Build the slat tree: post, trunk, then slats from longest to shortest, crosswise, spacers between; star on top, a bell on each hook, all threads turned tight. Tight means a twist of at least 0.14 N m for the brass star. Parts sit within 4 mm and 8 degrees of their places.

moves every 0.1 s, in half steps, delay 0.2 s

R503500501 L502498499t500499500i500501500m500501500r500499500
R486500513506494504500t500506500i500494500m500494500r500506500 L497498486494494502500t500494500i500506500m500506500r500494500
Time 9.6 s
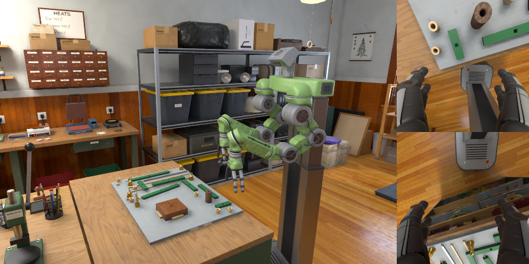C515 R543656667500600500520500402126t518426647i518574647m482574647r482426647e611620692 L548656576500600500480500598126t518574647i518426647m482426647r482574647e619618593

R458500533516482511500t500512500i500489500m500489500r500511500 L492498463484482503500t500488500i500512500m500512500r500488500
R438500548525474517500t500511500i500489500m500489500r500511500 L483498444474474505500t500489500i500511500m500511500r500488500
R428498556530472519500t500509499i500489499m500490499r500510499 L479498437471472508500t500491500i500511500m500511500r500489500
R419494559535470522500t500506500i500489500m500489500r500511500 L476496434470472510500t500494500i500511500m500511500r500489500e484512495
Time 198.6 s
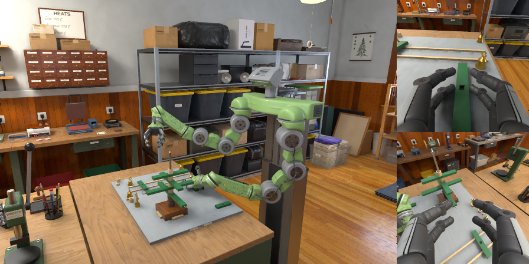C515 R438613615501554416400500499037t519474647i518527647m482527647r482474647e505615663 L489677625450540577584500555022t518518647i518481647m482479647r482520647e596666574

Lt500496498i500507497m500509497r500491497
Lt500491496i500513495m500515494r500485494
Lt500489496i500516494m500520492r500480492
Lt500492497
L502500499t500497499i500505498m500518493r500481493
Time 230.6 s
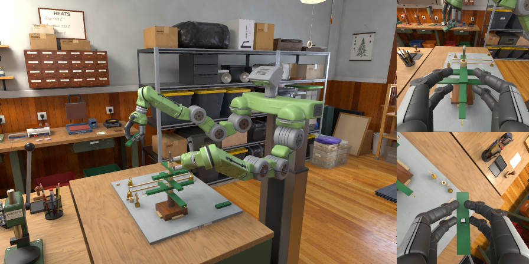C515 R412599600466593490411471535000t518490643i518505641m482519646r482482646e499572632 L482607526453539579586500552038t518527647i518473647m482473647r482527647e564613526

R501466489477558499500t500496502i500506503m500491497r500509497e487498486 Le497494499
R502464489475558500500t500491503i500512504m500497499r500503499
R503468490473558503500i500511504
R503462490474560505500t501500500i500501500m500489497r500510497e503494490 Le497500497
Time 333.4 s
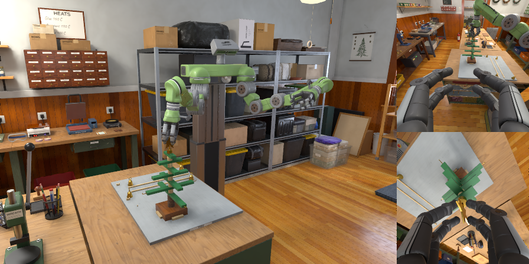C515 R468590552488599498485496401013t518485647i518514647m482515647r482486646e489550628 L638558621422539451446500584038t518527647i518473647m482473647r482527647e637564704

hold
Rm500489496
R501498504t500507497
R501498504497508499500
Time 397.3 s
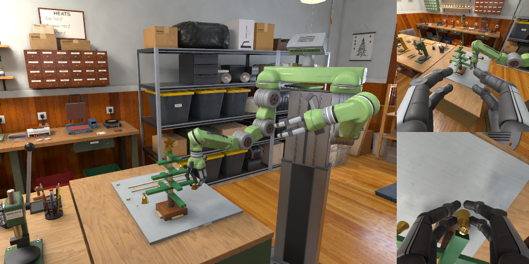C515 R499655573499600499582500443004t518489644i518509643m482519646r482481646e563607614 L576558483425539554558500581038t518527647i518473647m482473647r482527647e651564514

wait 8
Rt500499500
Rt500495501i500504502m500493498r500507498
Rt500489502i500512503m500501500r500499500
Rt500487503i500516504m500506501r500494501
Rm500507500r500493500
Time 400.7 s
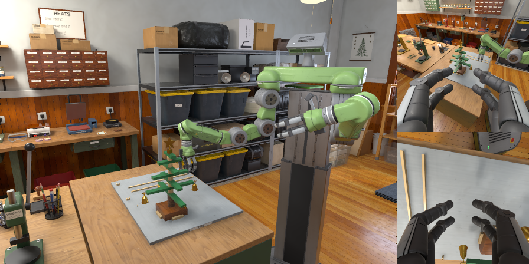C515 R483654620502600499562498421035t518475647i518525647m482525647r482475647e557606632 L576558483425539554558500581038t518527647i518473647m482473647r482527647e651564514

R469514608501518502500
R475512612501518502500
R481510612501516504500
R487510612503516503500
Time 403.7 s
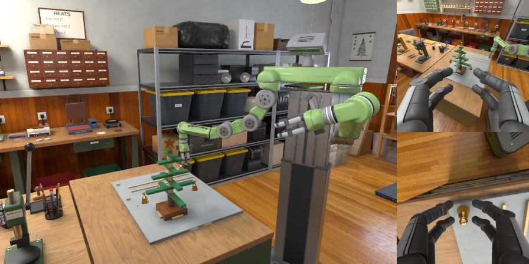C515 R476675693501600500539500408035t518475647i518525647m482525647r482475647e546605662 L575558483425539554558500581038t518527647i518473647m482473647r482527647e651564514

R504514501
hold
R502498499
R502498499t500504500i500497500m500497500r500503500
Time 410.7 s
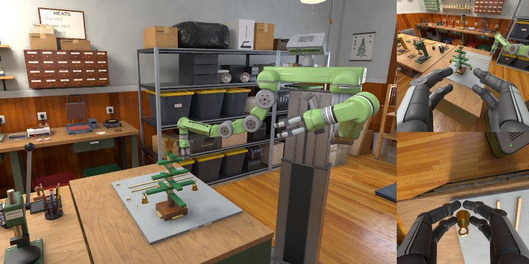C515 R476663694500600500539501408002t518490643i518508642m482520646r482481646e547603662 L576558483425539554558500581038t518527647i518473647m482473647r482527647e651564514

R522392526
R524392528
R522392526
R522394526
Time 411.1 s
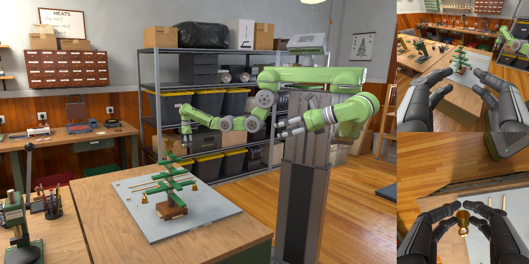C515 R481637700500600500539501408002t518490643i518508642m482520646r482481646e548592665 L575558483425539554558500581038t518527647i518473647m482473647r482527647e651564514

R521402525
R517424520
R513448513
R508474506
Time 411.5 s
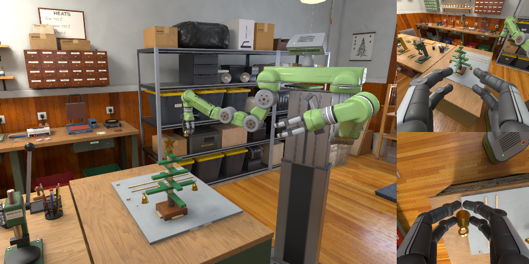C515 R485617705500600500539500408002t518490643i518508642m482520646r482481646e548579668 L576558483425539554558500581038t518527647i518473647m482473647r482527647e651564514

R505490503
hold
hold
hold
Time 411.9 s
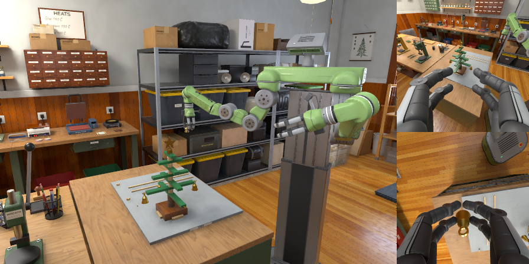C515 R485614706500600500539500408002t518490643i518508642m482520646r482481646e548576668 L575558483425539554558500581038t518527647i518473647m482473647r482527647e651564514

B501500502
B505500513
B511500529
B518501545
B523501556
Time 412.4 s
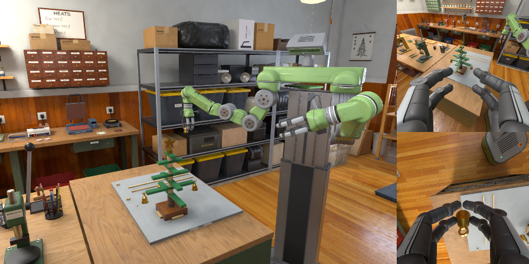C515 R483614701500600500541500409002t518490643i518508642m482520646r482481646e547576666 L579558481424540551556500583038t518527647i518473647m482473647r482527647e652564514

B527501565
B528502568
B527502566
B524502560
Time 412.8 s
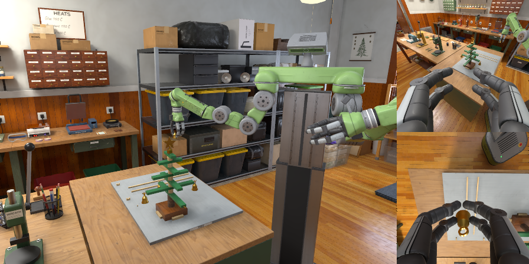C515 R466614661500600500556500417002t518490643i518508642m482520646r482481646e537576641 L599558461416539538541500591038t518527647i518473647m482473647r482527647e665564507

B519501550
B514501536
R503498508 B507500519
hold
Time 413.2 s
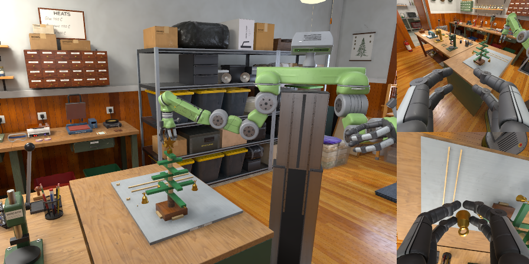C515 R458614621500600501569500428002t518490643i518508642m482520646r482481646e530576612 L622559445411539523525500597038t518527647i518473647m482473647r482527647e680564503

hold
hold
hold
hold
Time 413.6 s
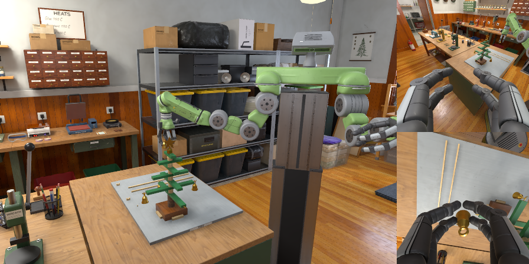C515 R457614617500600500571500429002t518490643i518508642m482520646r482481646e529576607 L624558445411539521523500597038t518527647i518473647m482473647r482527647e683564503

hold
hold
hold
hold
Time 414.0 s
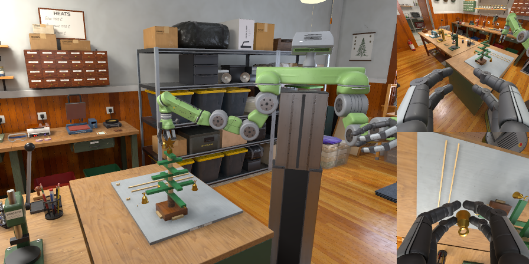C515 R457614617500600500571500429002t518490643i518508642m482520646r482481646e529576606 L624558445411539522523500597038t518527647i518473647m482473647r482527647e683564502

hold
hold
hold
R490492482498506501500
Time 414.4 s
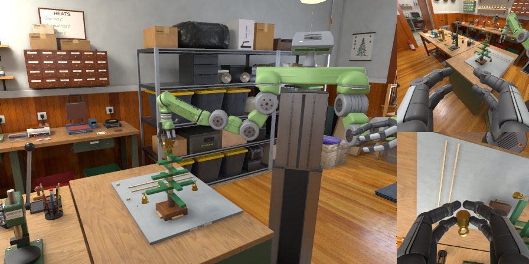C515 R457614617500600500571500429002t518490643i518508642m482520646r482481646e529576606 L624558445411539521523500597038t518527647i518473647m482473647r482527647e683564502

R475486462497514503500
R457478443497522505500
R445474430497528505500
R438468422496532506500
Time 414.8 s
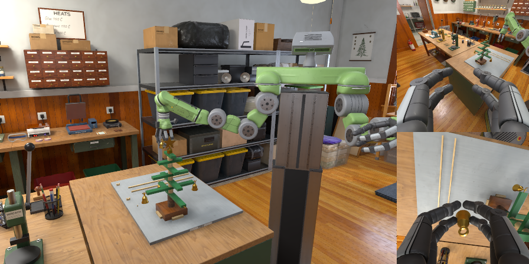C515 R451612610499600499564500423002t518490643i518508642m482520646r482481646e525573604 L624558445411539521523500597038t518527647i518473647m482473647r482527647e683564502

R437468420494534508500
R438468417494534508500
R442470416494534508500
R450476409495538510500
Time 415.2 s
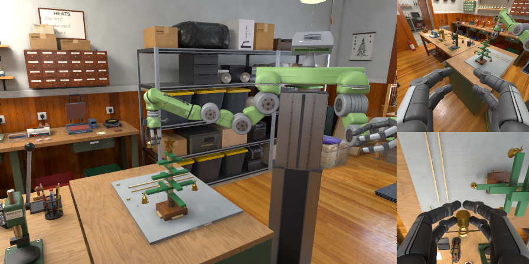C515 R439607595496600497546499411002t518490643i518508642m482520646r482481646e518565598 L624558445411539521523500597038t518527647i518473647m482473647r482527647e683564502

R459484404493544511500e479478450
R474494397489548510500
R486504395486550509500
R500514394486550509500
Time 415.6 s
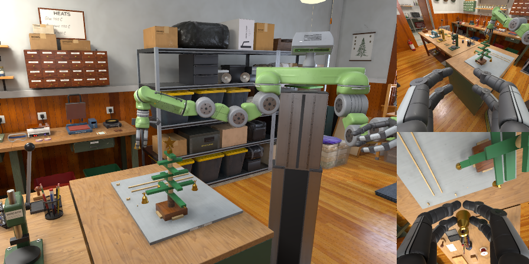C515 R427603572488599494514496401002t518490643i518508642m482520646r482481646e510555586 L624558445411539521523500597038t518527647i518473647m482473647r482527647e683564502

R512520397488552508500
R527530400491552503500
R539534404493548498500
R551542413494544494500
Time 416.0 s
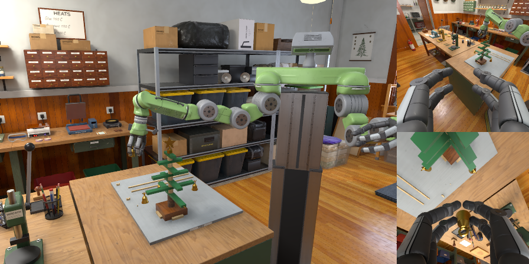C515 R428607552482598492481488403002t518490643i518508642m482520646r482481646e512558578 L624558445411539521523500597038t518527647i518473647m482473647r482527647e683564502

R558546421494542489500
R565548429496540487500
R569550435496538489500
R573554441497536491500
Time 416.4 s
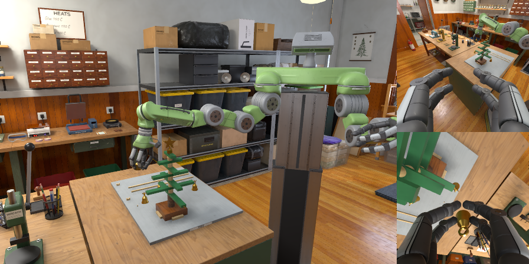C515 R438617533485599494449487415002t518490643i518508642m482520646r482481646e518562569 L624558445411539522523500597038t518527647i518473647m482473647r482527647e683564503

R577554447497534491500
R581556453499530492500
R586558460502526493500
R586558467502526493500
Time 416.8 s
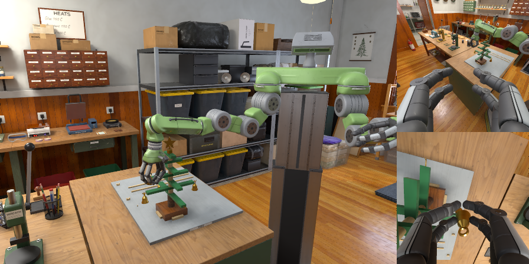C515 R453629520491599495428490431002t518490643i518508642m482520646r482481646e525567562 L624558445411539522523500597038t518527647i518473647m482473647r482527647e683564503

R587560469500524494500
R587560469500524494500
R587560471502524493500
R585558469503524495500
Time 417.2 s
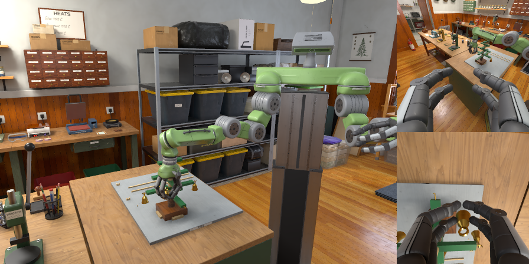C515 R471642512494600498416494446002t518490643i518508642m482520646r482481646e536575560 L624558445411539522523500597038t518527647i518473647m482473647r482527647e683564503

R583558472503524495500
R566556488503520495500
R542552507501514496500
R513536521499508496500
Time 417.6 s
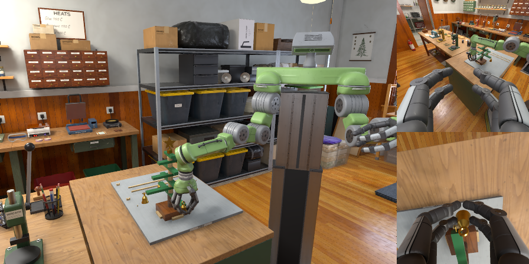C515 R490657506498600501407498463002t518490643i518508642m482520646r482481646e547583558 L624558445411539522523500597038t518527647i518473647m482473647r482527647e683564503

R495522529
R493510522
R499502509500500500500
R501498502
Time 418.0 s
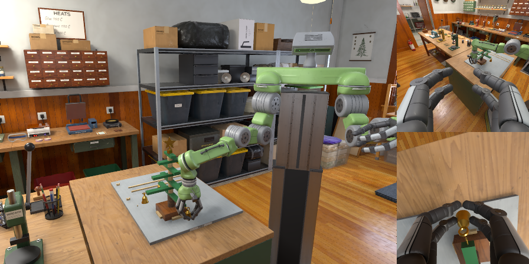C515 R491663510500600500406500467002t518490643i518508642m482520646r482481646e548586561 L624558445411539522523500597038t518527647i518473647m482473647r482527647e683564503

hold
hold
hold
hold
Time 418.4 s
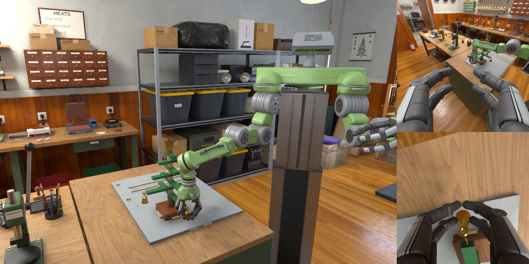C515 R491663510500600500406500467002t518490643i518508642m482520646r482481646e548586561 L624558445411539522523500597038t518527647i518473647m482473647r482527647e683564503

hold
hold
hold
R501498504
R499498509500498500500
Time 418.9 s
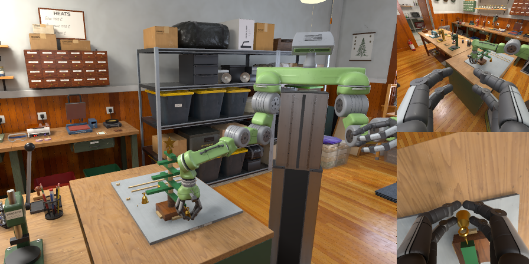C515 R491663510500600500406500467002t518490643i518508642m482520646r482481646e548586561 L624558445411539521523500597038t518527647i518473647m482473647r482527647e683564503

R495498516e499512504 Le499496496
R494500519500498500500
R494502519
R492502515
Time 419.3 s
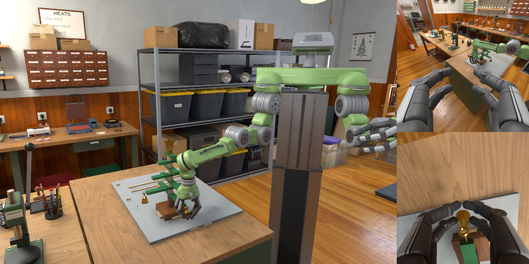C515 R490663513500600501406500466002t518490643i518508642m482520646r482481646e548588562 L624558445411539522523500597038t518527647i518473647m482473647r482527647e683564503

R494504515
R496504512
R497504510
R498502507
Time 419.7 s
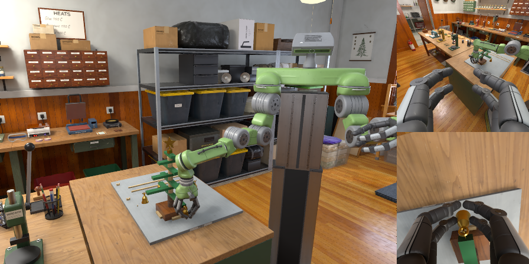C515 R488664515500600500406500466002t518490643i518508642m482520646r482481646e548589564 L624558445411539522523500597038t518527647i518473647m482473647r482527647e683564503

hold
R503498503
hold
hold
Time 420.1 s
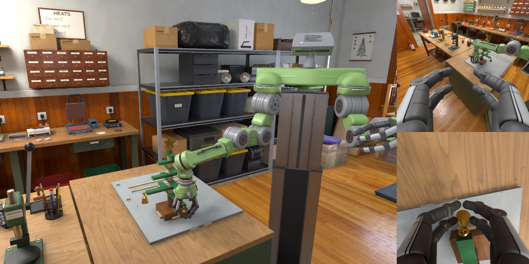C515 R488665516500600500406500466002t518490643i518508642m482520646r482481646e547589564 L624558445411539522523500597038t518527647i518473647m482473647r482527647e683564503

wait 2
Ri500501501r500512496
Rt500497501i500504502m500491497r500508497
Rt500490502i500511503m500499499r500501499
Rt500486503i500516504m500505500r500495500
Rt500488502m500506500r500494500
